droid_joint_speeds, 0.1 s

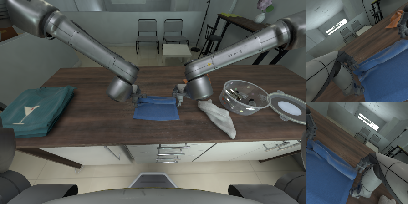R joints 109 57 -113 127 -132 55 -70, 538 -137 931, 6 7 -100, 100 5 7, 57, tips 13 14 134, 25 87 136, 6 87 136, -11 88 132. L joints 116 45 -118 125 -131 56 -57, 534 91 930, 7 -7 -100, -100 1 -7, 57, tips 13 -14 134, 25 -87 135, 7 -87 135, -11 -88 132. Torso joints 682. Base. Head 0 49. Camera 134 -1 1378, 66 0 -75, 0 -100 0

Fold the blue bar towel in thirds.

[-0.15, -0.09, 0.08, 0.25, -0.20, 0.38, 0.34, 0.53, -0.016, -0.044, 0.000, 0.000, 0.050, 0.000, 0.000, 0.067, 0.000, 0.000, 0.012, 0.000, -0.13, -0.06, 0.05, 0.19, -0.18, 0.23, 0.22, 0.59, 0.000, 0.000, 0.000, 0.000, -0.020, 0.000, 0.000, -0.017, 0.000, 0.000, -0.023, 0.000, 0.000, 0.000, 0.000, 0.00, 0.00, 0.00]
